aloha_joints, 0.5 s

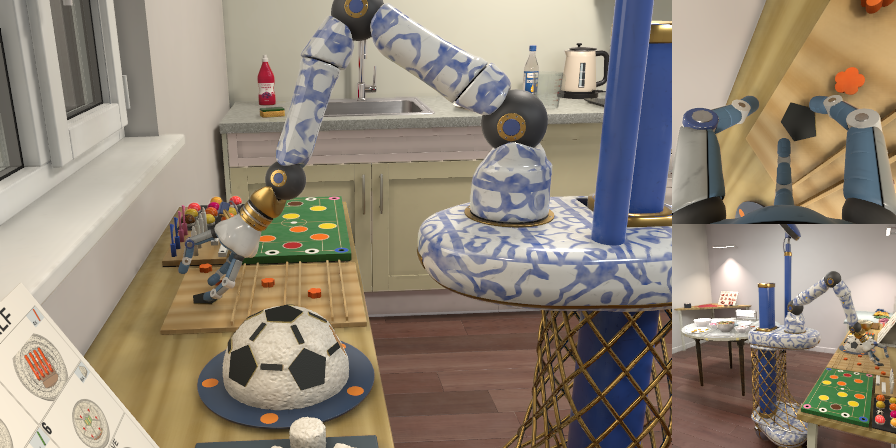R joints 21 50 20 114 12 -24 151, 632 -19 48, 66 4 -75, -75 -4 -66, 66, tips 0 -41 147, 35 21 147, -36 21 147. Torso joints 576. Base. Camera 405 1156 536, -2 -95 -31, -100 3 -2
[0.369, 0.879, 0.356, 1.995, 0.205, -0.415, 2.631, 0.46, 0.000, -0.041, 0.147, 0.035, 0.021, 0.147, -0.036, 0.021, 0.147, 0.576, 0.000, 0.000, 0.000]

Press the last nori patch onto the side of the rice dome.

[0.461, 0.909, 0.422, 1.980, 0.055, -0.364, 2.597, 0.46, 0.000, -0.041, 0.147, 0.036, 0.021, 0.147, -0.036, 0.021, 0.147, 0.576, 0.000, 0.000, 0.000]
